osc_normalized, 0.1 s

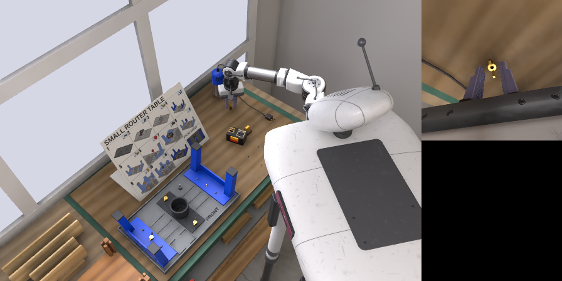R 804 173 40, 0 1 -100, 0 100 1, 27. Base. Camera -457 456 1392, 62 -9 -78, -19 -98 -4

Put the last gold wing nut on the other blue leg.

[0.003, 0.001, -0.020, 0.000, 0.000, 0.000, 0.51, 0.000, 0.000, 0.000]
